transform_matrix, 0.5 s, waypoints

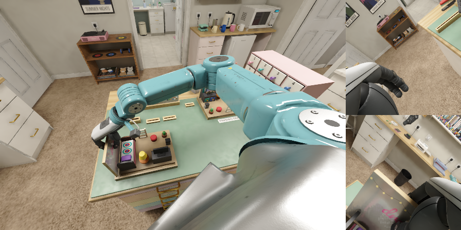R 446 -42 115, 1 7 -100, 50 86 6, 4, tips 15 36 124, 24 56 126, 7 56 125. L 418 299 196, 0 -1 -100, -94 35 -1, 60, tips 15 -9 125, 24 -84 125, 7 -84 125. Base. Head -42 47. Camera 123 -53 534, 50 -46 -73, -67 -74 0
right matrix: -0.865 0.501 0.006 0.446 0.500 0.863 0.066 -0.042 0.028 0.060 -0.998 0.115; gripper: 0.004; thumb: 0.015 0.036 0.124; index: 0.024 0.056 0.126; middle: 0.007 0.056 0.125
left matrix: -0.348 -0.937 0.004 0.418 -0.937 0.348 -0.009 0.299 0.007 -0.007 -1.000 0.196; gripper: 0.060; thumb: 0.015 -0.009 0.125; index: 0.024 -0.084 0.125; middle: 0.007 -0.084 0.125
base: 0.000 0.000 0.000
head: -0.735 0.822

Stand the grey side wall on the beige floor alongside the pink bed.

right matrix: -0.865 0.501 0.007 0.446 0.501 0.863 0.067 -0.042 0.028 0.061 -0.998 0.111; gripper: 0.000; thumb: 0.016 0.048 0.120; index: 0.022 0.049 0.124; middle: 0.006 0.050 0.123
left gripper: 0.059; thumb: 0.015 -0.010 0.125; middle: 0.007 -0.083 0.125
